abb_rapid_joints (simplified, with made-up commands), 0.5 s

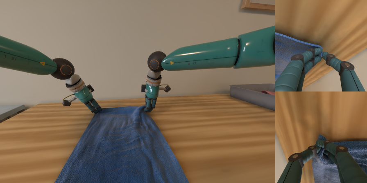R joints 80 40 -68 75 -117 69 54, 631 -130 39, 35 4 -94, -94 1 -35, 0, tips 0 -7 145, 12 -4 144, -12 8 149. L joints 90 44 -92 67 -87 38 68, 666 121 32, 40 -30 -87, 86 46 23, 0, tips 0 10 146, 12 -5 147, -12 -6 148. Torso joints 466. Base. Head -9 17. Camera 200 -14 260, 94 -14 -30, -15 -99 0
T_ROB_R: MoveAbsJ [80.1,40.2,-67.9,74.6,-117.1,69.4,53.6], v10, fine, tool0;
T_ROB_R: g_MoveTo 0.0;
T_ROB_R: Set_thumb [0.0,-7.4,145.2];
T_ROB_R: Set_index [11.5,-3.9,143.5];
T_ROB_R: Set_middle [-11.5,7.7,148.7];
T_ROB_L: MoveAbsJ [90.2,44.1,-92.2,67.2,-87.2,37.9,68.0], v10, fine, tool0;
T_ROB_L: g_MoveTo 0.0;
T_ROB_L: Set_thumb [0.0,10.1,146.5];
T_ROB_L: Set_index [11.5,-5.2,146.8];
T_ROB_L: Set_middle [-11.5,-6.4,147.8];
Set_torso [466.3];
Set_base [0.0,0.0,0.0];
Set_head [-8.5,17.3];

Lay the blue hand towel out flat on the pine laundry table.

T_ROB_R: MoveAbsJ [80.7,39.2,-67.8,71.8,-116.4,69.0,51.9], v30, fine, tool0;
T_ROB_R: g_MoveTo 42.1;
T_ROB_R: Set_thumb [0.0,-29.9,145.6];
T_ROB_R: Set_index [11.5,32.7,146.4];
T_ROB_R: Set_middle [-11.5,31.4,146.2];
T_ROB_L: MoveAbsJ [89.8,43.2,-91.0,64.1,-85.2,38.9,64.6], v30, fine, tool0;
T_ROB_L: g_MoveTo 40.2;
T_ROB_L: Set_thumb [0.0,29.3,145.3];
T_ROB_L: Set_index [11.5,-27.6,146.8];
T_ROB_L: Set_middle [-11.5,-28.4,146.5];
Set_head [-8.4,17.4];
